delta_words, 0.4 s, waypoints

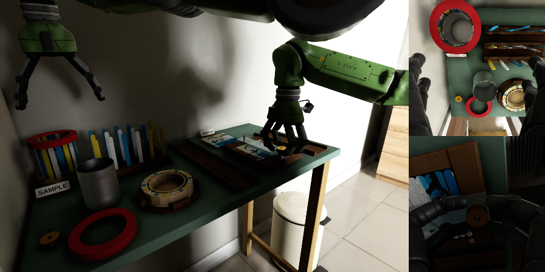R 207 245 540, -3 100 -2, 39 0 -92, 18, tips 19 -17 130, 18 17 131, -18 17 131, -18 -17 130. L -321 57 474, -9 98 15, 84 0 54, 126, tips 18 74 146, 18 -74 147, -18 -74 147, -18 74 147. Base. Camera 280, -1 33 95, 100 4 0

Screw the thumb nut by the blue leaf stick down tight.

R right 1 tipaway 1 ccw 57 open 1t500499500i500501500m500501500r500499500 L right 0t500500500i500500500m500500500r500500500 B500500500
